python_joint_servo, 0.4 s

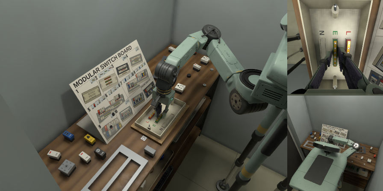R joints 42 105 -79 132 -71 89 1, 533 154 834, 0 -1 -100, 100 0 0, 20. Torso joints 560. Base. Camera 235 741 1566, 41 -60 -69, -82 -57 1
arm.servo_j([0.732, 1.836, -1.370, 2.302, -1.244, 1.546, 0.017])
arm.gripper.move(0.020)
torso.move(0.560)
base.move(0.000, 0.000, 0.000)

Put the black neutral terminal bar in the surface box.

arm.servo_j([0.855, 1.854, -1.235, 2.251, -1.137, 1.647, -0.106])
